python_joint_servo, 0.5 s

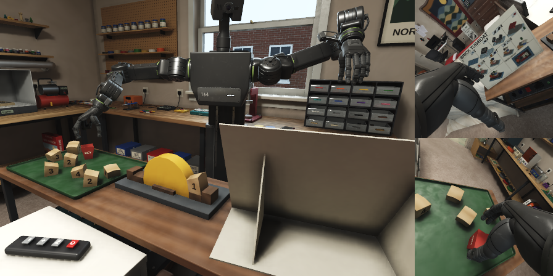R joints 110 97 -126 125 41 -73 100, 403 -464 107, 10 8 -99, 53 -85 -1, 61, tips 13 2 104, 20 76 106, 5 76 105, -8 34 56, -18 32 50. L joints 47 117 -31 121 105 -61 17, 376 427 343, 0 0 -100, -100 0 0, 81, tips 13 10 103, 18 -89 104, 3 -89 105, -11 -90 102, -24 -88 86. Torso joints 710. Base. Camera 1154 218 353, -93 -24 -27, -25 97 2
right.servo_j([1.916, 1.692, -2.200, 2.178, 0.710, -1.281, 1.746])
right.gripper.move(0.061)
right.move_thumb(0.013, 0.002, 0.104)
right.move_index(0.020, 0.076, 0.106)
right.move_middle(0.005, 0.076, 0.105)
right.move_ring(-0.008, 0.034, 0.056)
right.move_little(-0.018, 0.032, 0.050)
left.servo_j([0.827, 2.049, -0.542, 2.119, 1.840, -1.060, 0.304])
left.gripper.move(0.081)
left.move_thumb(0.013, 0.010, 0.103)
left.move_index(0.018, -0.089, 0.104)
left.move_middle(0.003, -0.089, 0.105)
left.move_ring(-0.011, -0.090, 0.102)
left.move_little(-0.024, -0.088, 0.086)
torso.move(0.710)
base.move(0.000, 0.000, 0.000)

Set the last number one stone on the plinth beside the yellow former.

right.servo_j([1.749, 1.891, -2.070, 1.946, 0.725, -1.013, 1.593])
right.move_thumb(0.013, 0.002, 0.105)
right.move_middle(0.005, 0.076, 0.106)
right.move_ring(-0.008, 0.034, 0.055)
right.move_little(-0.017, 0.032, 0.050)
left.servo_j([0.821, 2.051, -0.532, 2.115, 1.845, -1.064, 0.303])
torso.move(0.707)
